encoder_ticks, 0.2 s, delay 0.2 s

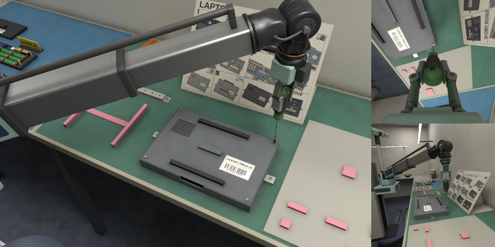R joints 54 101 237 237 0 -101 53, 594 -737 200, 0 0 -100, 96 -29 0, 31. Torso joints 577. Base. Camera -59 -847 820, 58 35 -74, 46 -88 -6
2657,3202,237,237,2046,896,2652,31,577,0,0,2048

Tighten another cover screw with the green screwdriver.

2657,3200,238,238,2046,895,3422,22,576,0,0,2048
